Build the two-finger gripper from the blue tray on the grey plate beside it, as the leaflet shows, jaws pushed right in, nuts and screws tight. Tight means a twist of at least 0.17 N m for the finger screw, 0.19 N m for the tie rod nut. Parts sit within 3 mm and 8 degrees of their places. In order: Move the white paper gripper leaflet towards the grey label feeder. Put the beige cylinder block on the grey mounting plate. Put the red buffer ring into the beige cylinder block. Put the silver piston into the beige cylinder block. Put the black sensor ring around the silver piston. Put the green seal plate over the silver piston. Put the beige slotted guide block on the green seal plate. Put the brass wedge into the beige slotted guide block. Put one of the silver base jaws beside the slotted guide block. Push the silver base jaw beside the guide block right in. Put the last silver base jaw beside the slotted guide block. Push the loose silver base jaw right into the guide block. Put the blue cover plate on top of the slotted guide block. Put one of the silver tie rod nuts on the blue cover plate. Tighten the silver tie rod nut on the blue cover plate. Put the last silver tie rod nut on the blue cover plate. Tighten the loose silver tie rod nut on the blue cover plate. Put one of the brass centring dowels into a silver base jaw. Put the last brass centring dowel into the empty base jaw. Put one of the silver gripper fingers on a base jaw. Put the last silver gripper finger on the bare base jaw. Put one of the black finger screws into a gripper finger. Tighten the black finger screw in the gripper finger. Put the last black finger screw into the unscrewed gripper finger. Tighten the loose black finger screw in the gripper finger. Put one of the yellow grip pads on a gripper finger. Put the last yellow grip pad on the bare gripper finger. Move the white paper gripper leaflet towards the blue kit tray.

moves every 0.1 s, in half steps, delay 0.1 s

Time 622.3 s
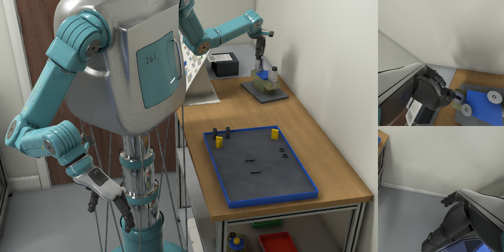C531 R445695476500600500586500449096t515488623i521606624m504606625e382675536 L571717769500600500465500406026t515474624i523433625m507433625e501675707

Le475480536
L500500502e470470547
Le472466548
Le477462544
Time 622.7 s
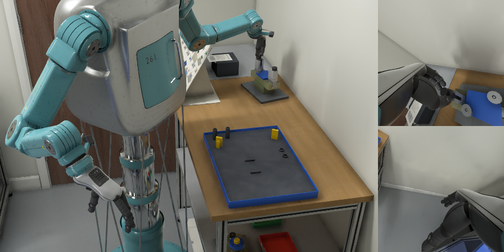C531 R445695476500600500586500449096t515488623i521606624m504606625e382675536 L571717769500600500465500406026t515474624i523433625m507433625e496669715

Le482462539
hold
hold
hold
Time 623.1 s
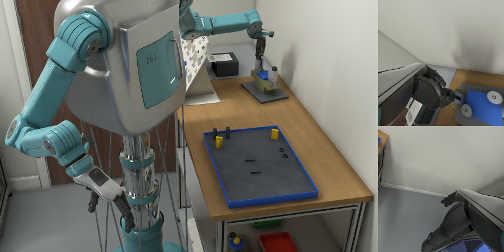C531 R445695476500600500586500449096t515488623i521606624m504606625e382675536 L571717769500600500465500406026t515474624i523433625m507433625e494665720

L500500500500504500500t500496500i501503500m500503500
L500500500500508500500t500495500i501504500m500504500
L500500500500516500500t500495500i500504500
L500500500500530500500t500501500i500504500m500503500
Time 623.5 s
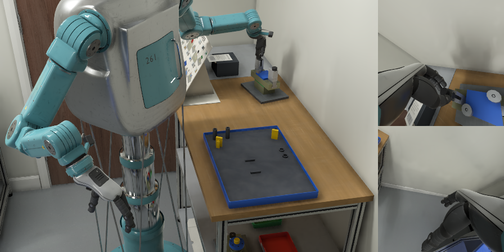C531 R445695476500600500586500449096t515488623i521606624m504606625e382675536 L572717769500600500459500409019t515471625i524436625m507436625e493664721

L500500502500560500500t501487496i499505498m499505498e462476525
L500500502500588500500t502475490i498510496m499510495
L498500502500596500500t503466484i498514494m499514493
L500498502500588498500t503466484i498515494m499515493
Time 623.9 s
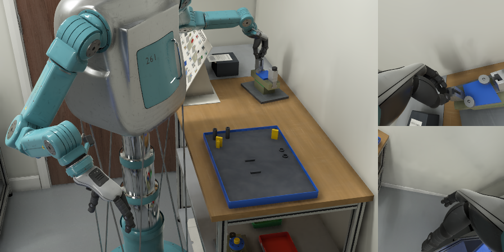C531 R445695476500600500586500449096t515488623i521606624m504606625e382675536 L571717769499600500418499443014t517467623i524439624m506438624e486657727

L500498502498580498500t502468485
L499498504500576500500i497516494m500517492
L501498504500574500500i497515495m500516493
L502500502500574500500t501471487i497514495m500515493
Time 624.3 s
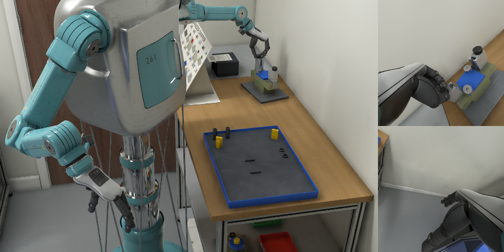C531 R445695476500600500586500449096t515488623i521606624m504606625e382675536 L571717769499600501400499496013t517466623i525439624m506438624e492652729

L502498500498564500500t500474489i497512496m500514494
L502498500498536500500t500476491i497511496m500512495
L502498500500512500500t499478491
Lt499482493i498509497m499510496
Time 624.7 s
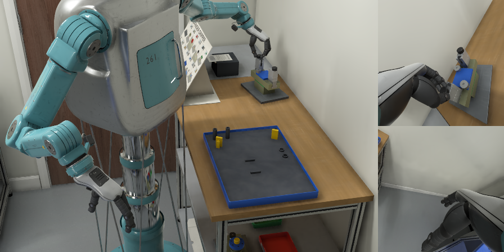C531 R445695476500600500586500449096t515488623i521606624m504606625e382675536 L571717769500600500403500525014t517467624i524438625m506437625e503650728

Lt499481493
Lt499482494m500510496
Lt498486496i499507498m501508497
L500498500500494500500t499491497i499504499m500505498
L500500500500482500500t500498500i500501500m500501500
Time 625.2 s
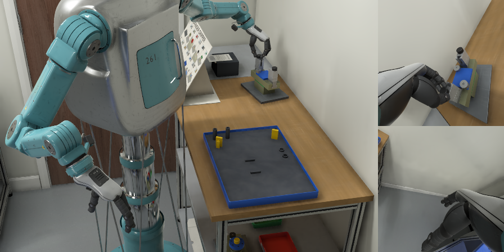C531 R445695476500600500586500449096t515488623i521606624m504606625e382675536 L571717769500600500403500525015t516468624i524438625m506437625e502650729

L500500500500466500500t500500499i500499500m499499500
L498500500500444500500t501501500i500498500m500499500
L498502498500428500500i500498500m500498500
L501500496498422498500t501501500i500497500m500497500e449528490
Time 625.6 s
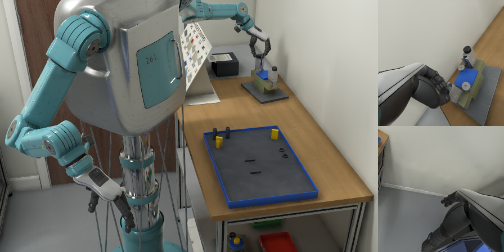C531 R445695476500600500586500449096t515488623i521606624m504606625e382675536 L571717769499600501400499494019t516470624i524436625m506436625e490652730

L503500496498420498500m500498500e470542476
L502500498500416500500i500499500
L502500500500408500500i500501500
L500500502500402498500t499502500i499500500
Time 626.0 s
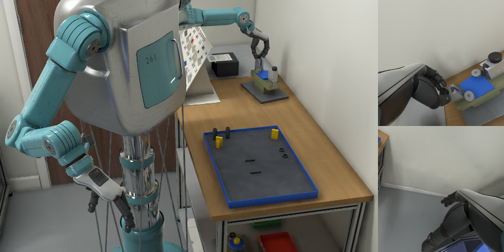C531 R445695476500600500586500449096t515488623i521606624m504606625e382675536 L571717769499600500421499439022t517471624i524434625m506434625e487660725

L500500500500398500500i500499500
L502500500500396502500t499502500m500499500
L502500500502396502500
L500500500502410502500t499501500i500499500m501499500
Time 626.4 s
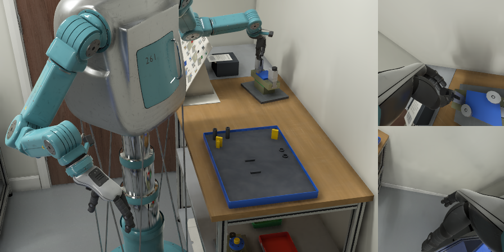C531 R445695476500600500586500449096t515488623i521606624m504606625e382675536 L572717769501600499482500402024t516473624i524434625m506433625e501666717

L498500500502448502500
L498500500500482502500
hold
hold
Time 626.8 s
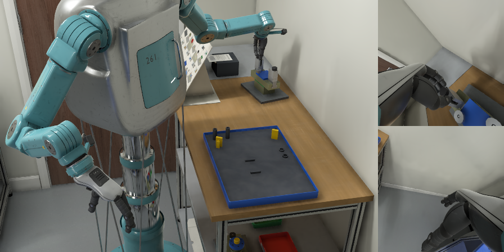C531 R445695476500600500586500449096t515488623i521606624m504606625e382675536 L572717769500600500515500401025t515473624i524433625m507433625e508666714

L500502500500502502500m500501500
L500502500500506500500t500496500i500504500m500505500
L498500500500516500500
L498500500500532500500i500504500m500502500
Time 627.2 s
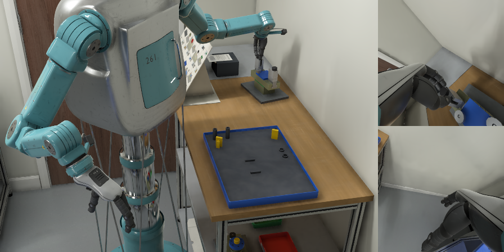C531 R445695476500600500586500449096t515488623i521606624m504606625e382675536 L572717769500600500511500401022t515471624i524435625m507435625e506666715

L498500500500558500500t500497500i500504500m500499499
L498502500500584500500t501492498i499504499m499506498
L498500500500596500500t502482494i498508497m499511496
L498500502498598500500t503473488i498513495m499516494e435468540
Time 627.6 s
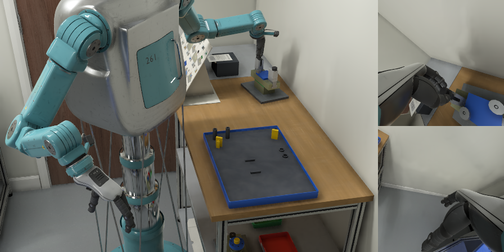C531 R445695476500600500586500449096t515488623i521606624m504606625e382675536 L571717769500600500464500407016t516468624i524438625m506436625e492666720

L500500502498596500500t502469485i498515494m499517492
L500500502498592500500t502468485i498516494
L500500502500588500500m500517492
L500500502500584500500t501471487i497514495m501516493
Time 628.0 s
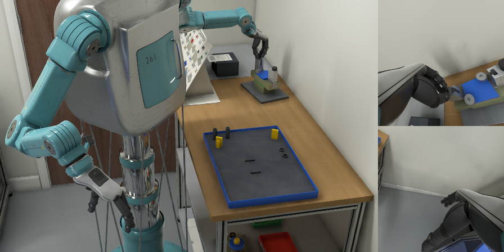C531 R445695476500600500586500449096t515488623i521606624m504606625e382675536 L571717769499600500413499450012t517466623i525440624m504437625e486656728

L499500504498580500500t500474488i497511495m501515493
L501500504498578500500t500477490i497510496m500513494
L502500502498576500500t499480492i497508497m500511495
L502500500498554500500t498482493i498507498
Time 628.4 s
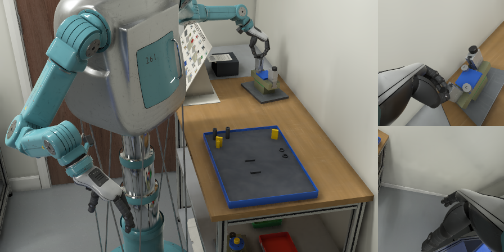C531 R445696476500600500586500449096t515488623i521606624m504606625e382675536 L571717769499600500400499506013t517466623i524439624m506437625e498652729

L502498500500524500500
L500498500500506500500t498481493i498508497
Lt498480492i498509497m500512495
Lt498479492m500513495
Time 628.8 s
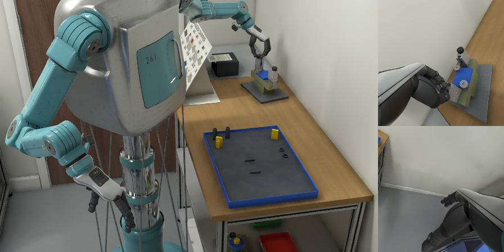C531 R445695476500600500586500449096t515488623i521606624m504606625e382675536 L571717769500600500403500524014t517467623i524439624m506437625e502650728

Lt499477490i498510496m500513494
hold
hold
L502496500m499514494
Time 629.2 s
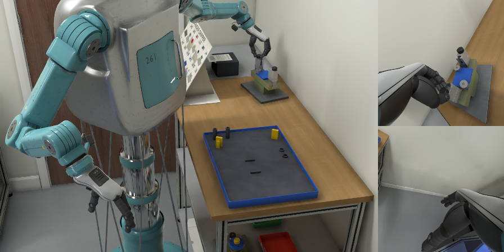C531 R445695476500600500586500449096t515488623i521606624m504606625e382675536 L571717769500600500403500523013t516467623i524440624m507437625e502650728

Lt499476490m499515494
Lt499475490
Lt499476490
hold
L500496500500496500500t499484494i498506498m499510496
L500496500500484500500t500496499i500501500m500502499
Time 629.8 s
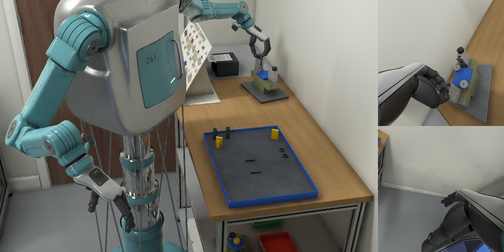C531 R445695476500600500586500449096t515488623i521606624m504606625e382675536 L571717769500600500403500523014t516467623i524440624m507437625e502650728

L500498500500466500500t500501500i500499500m500499500
L500498500500444500500t500501500i500499500m501498500
L498500498500428500500t500501500i500498500m500498500e433526497
L499500496500418498500t501501500i500498500m500498500e449542482
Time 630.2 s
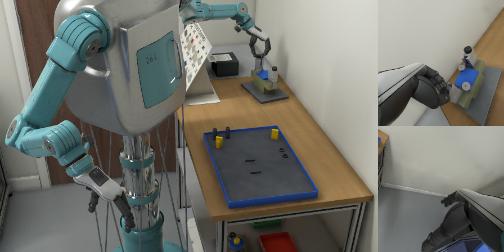C531 R445695476500600500586500449096t515488623i521606624m504606625e382675536 L571717769499600500400499493018t515470624i524438625m507435625e490654729

L500500498500414498500t501501500i500498500
L502500500500412498500i500499500
L502502500500406500500
L502502500500398500500t500502500
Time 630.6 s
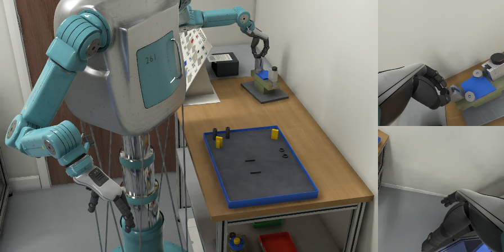C531 R445695476500600500586500449096t515488623i521606624m504606625e382675536 L571717769500600500423500436021t516471624i524436625m506433625e487662723

L502500500500396500500i500499500
L500500500500396500500t499502501i500498501
L500500500502396502500
L500500500502412502500
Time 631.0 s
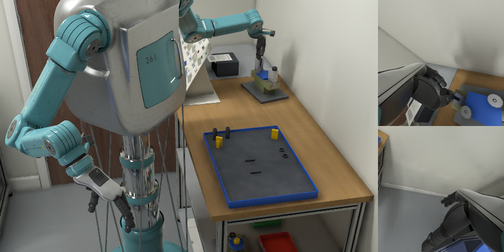C531 R445695476500600500586500449096t515488623i521606624m504606625e382675536 L572716769501600499487500401024t516473624i524434625m506433625e503667715

L498500500502450502500t500501500i499499500
hold
hold
hold
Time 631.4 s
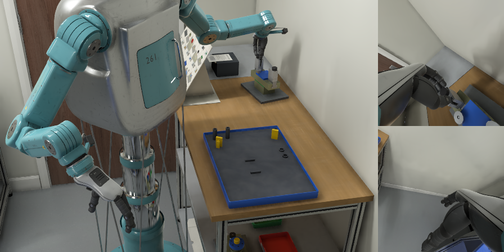C531 R445695476500600500586500449096t515488623i521606624m504606625e382675536 L572716769500600501518501402026t515474624i524433625m506433626e509666713

hold
hold
L500502500
L500504500
